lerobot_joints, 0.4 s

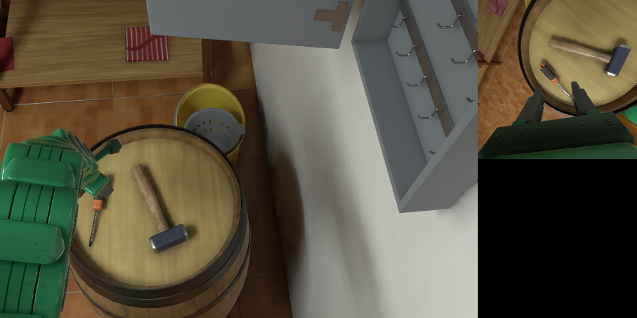R joints -44 6 8 31 -44 8 -108, 475 352 189, 24 16 -96, 6 -99 -15, 54. Camera 219 -220 1307, 41 28 -87, 62 -78 4
{"j1.pos": -44.1, "j2.pos": 6.4, "j3.pos": 8.4, "j4.pos": 31.1, "j5.pos": -43.7, "j6.pos": 8.1, "j7.pos": -107.7, "grip.pos": 57}

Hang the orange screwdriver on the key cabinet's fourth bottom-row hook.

{"j1.pos": -47.1, "j2.pos": 10.2, "j3.pos": 2.2, "j4.pos": 31.0, "j5.pos": -53.0, "j6.pos": 2.9, "j7.pos": -117.6, "grip.pos": 57}
